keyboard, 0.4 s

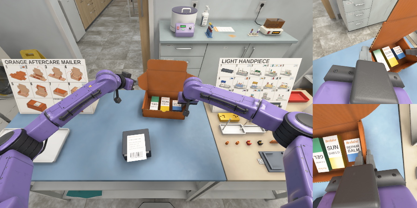R 157 569 497, 3 93 38, 100 0 -7, 12. L -108 470 574, 45 57 69, 83 1 -56, 0. Base. Head 0 49. Camera 629, 0 75 66, 100 0 0

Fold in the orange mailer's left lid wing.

R> x5 L> d22 f1 s13 i2 l2
